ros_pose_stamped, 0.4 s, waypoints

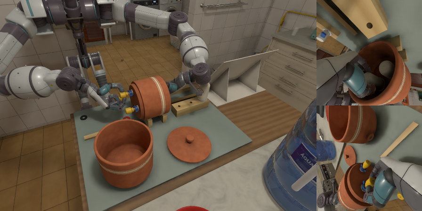R 702 108 156, 1 100 -4, 51 -4 -86, 11, tips 25 35 133, 26 77 135, 9 56 78. L 711 249 156, -14 -98 12, 61 1 79, 41, tips 22 -28 153, 30 -88 154, 6 -90 154. Base. Camera 1372 -52 656, -68 35 -64, 44 90 2
right_pose: {position: {x: 0.7016, y: 0.1080, z: 0.1555}, orientation: {x: -0.698, y: -0.186, z: -0.184, w: 0.667}}
right_gripper: {position: 0.0109}
right_thumb: {thumb_x: 0.0247, thumb_y: 0.0354, thumb_z: 0.1332}
right_index: {index_x: 0.0263, index_y: 0.0774, index_z: 0.1353}
right_middle: {middle_x: 0.0090, middle_y: 0.0560, middle_z: 0.0777}
left_pose: {position: {x: 0.7109, y: 0.2494, z: 0.1561}, orientation: {x: 0.643, y: 0.164, z: -0.286, w: 0.691}}
left_gripper: {position: 0.0408}
left_thumb: {thumb_x: 0.0219, thumb_y: -0.0279, thumb_z: 0.1530}
left_index: {index_x: 0.0303, index_y: -0.0881, index_z: 0.1544}
left_middle: {middle_x: 0.0057, middle_y: -0.0902, middle_z: 0.1545}
base: {forward: 0.0000, left: 0.0000, turn_left: 0.000}

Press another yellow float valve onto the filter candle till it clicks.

right_pose: {position: {x: 0.7016, y: 0.1092, z: 0.1554}, orientation: {x: -0.698, y: -0.187, z: -0.184, w: 0.667}}
right_gripper: {position: 0.0000}
right_thumb: {thumb_x: 0.0253, thumb_y: 0.0416, thumb_z: 0.1309}
right_index: {index_x: 0.0283, index_y: 0.0693, index_z: 0.1312}
right_middle: {middle_x: 0.0089, middle_y: 0.0552, middle_z: 0.0786}
left_pose: {position: {x: 0.7107, y: 0.2513, z: 0.1564}, orientation: {x: 0.644, y: 0.164, z: -0.287, w: 0.690}}
left_gripper: {position: 0.0262}
left_thumb: {thumb_x: 0.0236, thumb_y: -0.0530, thumb_z: 0.1469}
left_index: {index_x: 0.0295, index_y: -0.0699, index_z: 0.1494}
left_middle: {middle_x: 0.0064, middle_y: -0.0790, middle_z: 0.1505}
base: {forward: -0.0001, left: 0.0000, turn_left: 0.000}
